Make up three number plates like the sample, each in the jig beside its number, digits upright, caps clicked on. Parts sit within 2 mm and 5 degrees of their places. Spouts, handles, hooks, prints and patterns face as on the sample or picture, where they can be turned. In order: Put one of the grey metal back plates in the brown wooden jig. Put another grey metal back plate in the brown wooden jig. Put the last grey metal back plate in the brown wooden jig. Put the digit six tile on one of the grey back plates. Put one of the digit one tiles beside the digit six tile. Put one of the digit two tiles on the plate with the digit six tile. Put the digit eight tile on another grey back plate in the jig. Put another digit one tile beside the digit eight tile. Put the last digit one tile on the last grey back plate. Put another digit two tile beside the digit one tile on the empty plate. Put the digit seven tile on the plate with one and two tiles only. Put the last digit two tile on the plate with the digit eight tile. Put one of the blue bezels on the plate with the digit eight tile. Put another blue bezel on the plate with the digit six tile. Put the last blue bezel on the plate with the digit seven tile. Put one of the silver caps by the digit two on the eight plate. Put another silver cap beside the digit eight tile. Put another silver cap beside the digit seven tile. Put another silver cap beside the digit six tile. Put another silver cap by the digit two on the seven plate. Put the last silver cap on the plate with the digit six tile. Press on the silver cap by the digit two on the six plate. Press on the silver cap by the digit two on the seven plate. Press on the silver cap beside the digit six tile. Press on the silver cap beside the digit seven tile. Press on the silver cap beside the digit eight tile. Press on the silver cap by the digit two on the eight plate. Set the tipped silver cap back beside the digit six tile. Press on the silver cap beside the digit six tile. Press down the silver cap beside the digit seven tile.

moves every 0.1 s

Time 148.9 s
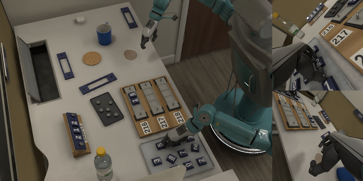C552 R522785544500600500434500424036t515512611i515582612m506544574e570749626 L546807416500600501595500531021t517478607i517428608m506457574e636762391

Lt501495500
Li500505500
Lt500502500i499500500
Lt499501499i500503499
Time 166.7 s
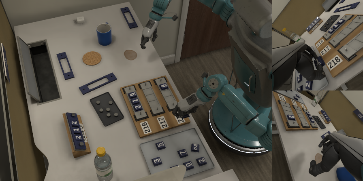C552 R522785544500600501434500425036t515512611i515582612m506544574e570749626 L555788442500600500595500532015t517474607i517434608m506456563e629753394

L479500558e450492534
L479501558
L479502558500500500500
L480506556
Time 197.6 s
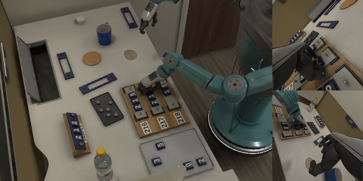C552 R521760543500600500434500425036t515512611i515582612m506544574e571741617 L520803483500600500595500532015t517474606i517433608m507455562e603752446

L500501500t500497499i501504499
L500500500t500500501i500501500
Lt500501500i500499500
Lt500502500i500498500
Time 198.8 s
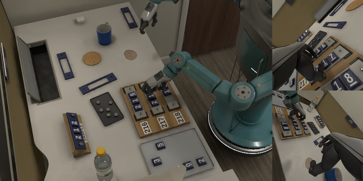C552 R521760543500600500434500425036t515512611i515582612m506544574e571741617 L527791471499600500595501532022t517479607i517428608m507457571e606748434

L530497449
L530500448m500500502
L530500448e535499456
L530501449e538497460
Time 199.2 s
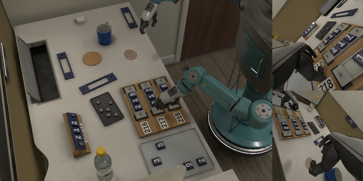C552 R521760543500600500434500425036t515512611i515582612m506544574e571741617 L540791449499600500595501532022t517479607i517428608m507457574e620749413

L530500448e540497464
L530500448e542496467
L530500449e543495471
L530500449e544493475
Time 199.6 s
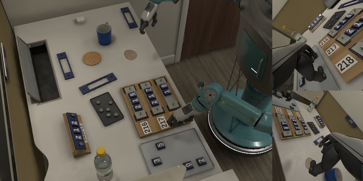C552 R521760543500600500434500425036t515512611i515582612m506544574e572741617 L553791427500600500595500532022t517479607i517428608m507457574e638747398

L530500449
L530501448
L529503448
L529506451
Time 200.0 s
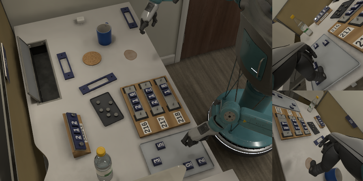C552 R521760543500600500434500425036t515512611i515582612m506544574e572741617 L566792404500600500595500531022t517479607i517428608m507457574e657744390

L524516459
L518526470
L509527483
L503520494
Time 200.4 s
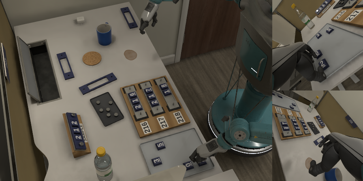C552 R521760543500600500434500425036t515512611i515582612m506544574e572741617 L572801393500600500595500532022t517479607i517428608m507457574e667744389

L500511500
hold
L500500500
hold
L501500500500500499500
L504499502501500495500
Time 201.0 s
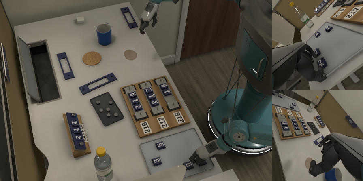C552 R521760543500600500434500425036t515512611i515582612m506544574e572741617 L572803394500600500595500532022t517479607i517428608m507457574e667745389

L508498504503500491500
L511499505504500489500
L512502506504500488500
L508505504503500492500e493497500
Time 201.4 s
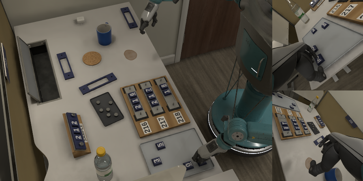C552 R521760543500600500434500425036t515512611i515582612m506544574e572741617 L577803396515599505594484531022t517479607i517428608m507457574e665744389

L503507502
L498505502500500499500
L495502505
L493502507
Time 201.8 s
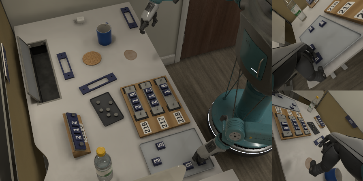C552 R521760543500600500434500425036t515512611i515582612m506544574e571741617 L577804397518598506593481531021t517479607i517428607m507457574e663744389

L492502507
L492502507i500499501
L492501507
L492501507i500498501
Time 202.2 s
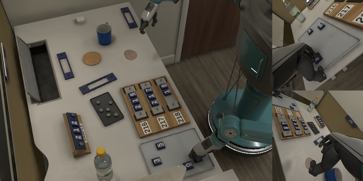C552 R521760543500600500434500425036t515512611i515582612m506544574e571741617 L574804400518598506593481531021t517479607i517429607m507457574e659745390

L493501506
L496499504
L498497501
L496492498499500504500
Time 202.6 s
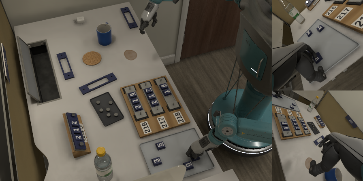C552 R521760543500600500434500425036t515512611i515582612m506544574e571741617 L572804402518598506593481531022t517479607i517427608m507457574e657746391

R500500500 L493490496497500508500
L489497493496500512500i500501500
L487504493496500513500
L492504495497500509500
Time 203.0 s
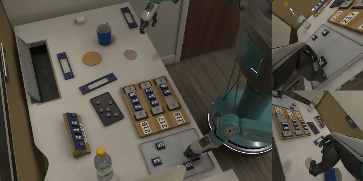C552 R521760543500600500434500425036t515512611i515582612m506544574e571741617 L567802399503600501595497532022t517479607i517427608m507457574e660746390

hold
hold
L500501500
hold
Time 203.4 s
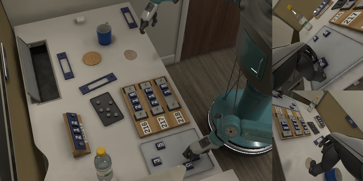C552 R521760543500600500434500425036t515512611i515582612m506544574e571741617 L566803399500600500595500532022t517479607i517428608m507457574e660746390

L499504501
L498506502501501500500
L498509502
L500509501
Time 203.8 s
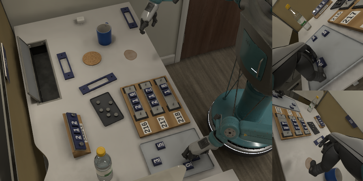C552 R521760543500600500434500425036t515512611i515582612m506544574e571741617 L566805399500600501595500531022t517479607i517428608m507457574e660747390

L500508500
L500505500
hold
L500501500
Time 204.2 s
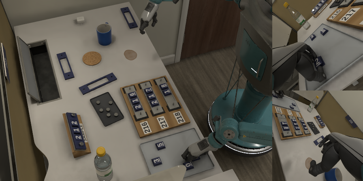C552 R521760543500600500434500425036t515512611i515582612m506544574e571741617 L566808399500600501595500531022t517479607i517428608m507457574e660748391

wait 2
Lt500497500i500503500
Lt500495500i500505500
Li500505500
Li500505500
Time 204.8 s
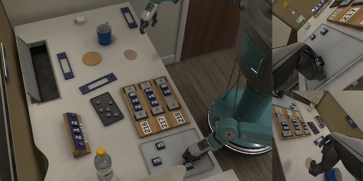C552 R521760543500600500434500425036t515512611i515582612m506544574e571741617 L566808399500600501595500531016t517475607i517432608m507457574e660748391

Lt500502499i500501499
Lt500499498i501503498m500500499
Lt500495498i501505497m500500497
Lt500494498i501506498
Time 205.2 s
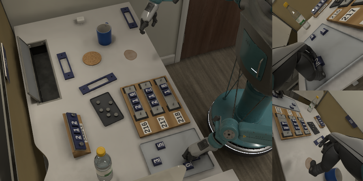C552 R521760543500600500434500425036t515512611i515582612m506544574e571741617 L566808399500600501595500531015t517475606i518434607m507457572e660748391

Lt501493499i501506499m500500497
Li501507498m500500497
Lm500500497
Lt500493498m500500497
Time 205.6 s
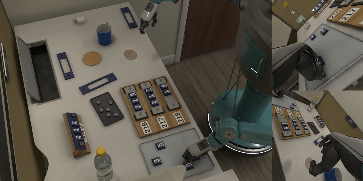C552 R521760543500600500434500425036t515512611i515582612m506544574e571741617 L566808399500600501595500531014t517474607i517434607m507457569e660748391

L500498500m500500497
L500492500
L500483501i501508497m500500497
L498470506
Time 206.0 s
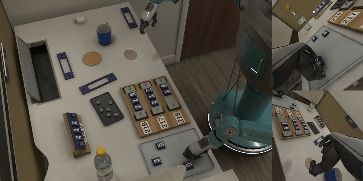C552 R521760543500600500434500425036t515512611i515582612m506544574e571741617 L566804399500600500595500531014t517474607i517433608m507457566e660747390

L496459513
L492462529m500499498e485489501
L487472544500499500500e474494505
L484485554e466501510
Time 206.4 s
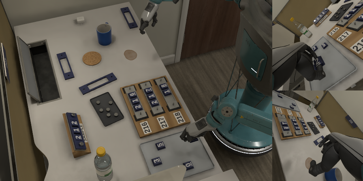C552 R521760543500600500434500425036t515512611i515582612m506544574e571741617 L562789411500600500595500531014t517474607i517434608m507456563e654744391

L483495558e461506515
L483500559e458508519
L483500559500499500500e457508523
L483500559e457506527
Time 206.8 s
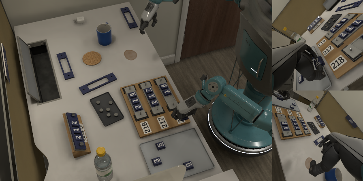C552 R521760543500600501434500425036t515512611i515582612m506544574e571741617 L554788439500600500595500532015t517474607i517434608m507456563e637746399

L483500559e457505531
L483502559e458505535
L484506557500500500500e462506538
L487517549e471510535
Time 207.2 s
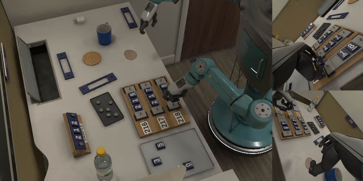C552 R521760543500600500434500425036t515512611i515582612m506544574e571741617 L547790464500600500594500533015t517474607i517434608m507456563e619749413

L490527538
L494528521
L498522507
L500512500
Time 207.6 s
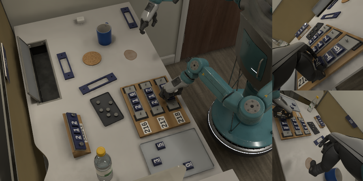C552 R521760543500600500434500425036t515512611i515582612m506544574e571741617 L545800471500600500595500533015t517474607i517434608m507456563e614754422

hold
L500501499500499500500
L500500500
hold
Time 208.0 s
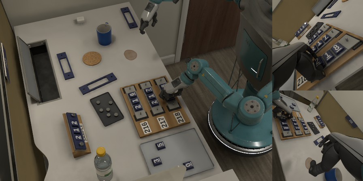C552 R521760543500600500434500425036t515512611i515582612m506544574e571741617 L545801471500600500594500533015t517474607i517434608m507456563e615755422

L500500500
L500502500500501500500
L499504500
L499506500
L500506500
